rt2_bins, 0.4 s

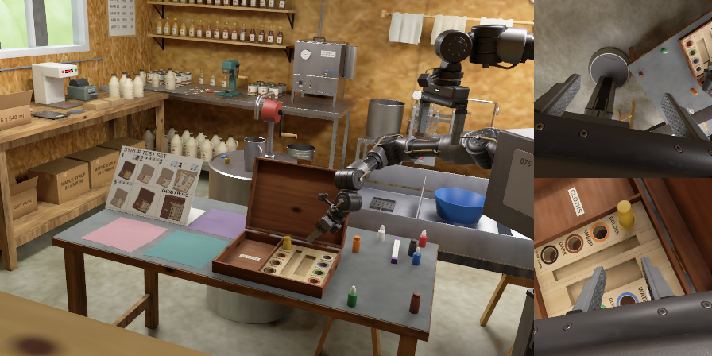R 461 -611 124, 34 -47 -82, -81 -59 0, 49. L 452 -70 654, 0 0 -100, 0 -100 0, 110. Base. Camera 1311 874 924, -38 -87 -32, -92 38 6

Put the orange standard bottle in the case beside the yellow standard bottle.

0 80 154 128 129 128 173 141 128 128 128 128 128 128 0 128 128 128
